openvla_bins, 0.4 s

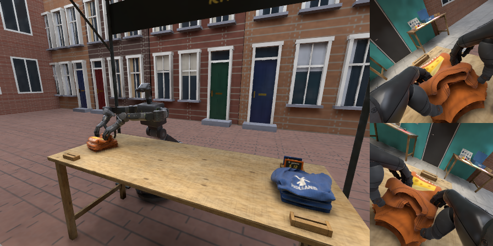R -754 111 1553, 17 98 0, -52 10 -85, 72, tips 15 3 124, 21 90 125, 4 90 125, -13 91 121, -27 90 109. L -662 127 1481, -25 91 33, 71 -5 70, 73, tips 15 -3 124, 21 -91 126, 4 -91 125, -13 -91 121, -27 -90 109. Base. Camera 545, 0 -98 -22

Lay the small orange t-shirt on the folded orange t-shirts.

128 125 126 134 129 123 93 128 140 127 128 121 128 128 122 128 128 123 128 128 124 128 127 126 126 135 129 122 148 128 123 128 128 136 128 128 137 128 128 132 128 128 131 128 128 128 128
